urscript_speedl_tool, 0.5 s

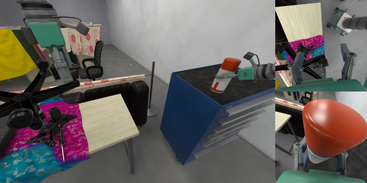R 469 262 514, -38 50 78, 90 1 43, 67. L -223 141 298, 0 100 0, 52 0 -86, 100. Base. Camera 1366, 0 59 81, 100 0 0

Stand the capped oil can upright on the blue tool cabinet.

speedl(in_tool([-0.049, 0.137, 0.077, -0.28, 0.00, 0.15]), a=5) # right
rq_move(156) # right
speedl(in_tool([0.000, 0.000, 0.000, 0.00, 0.00, 0.00]), a=5) # left
rq_move(35) # left
set_base([0.000, 0.000, 0.000])
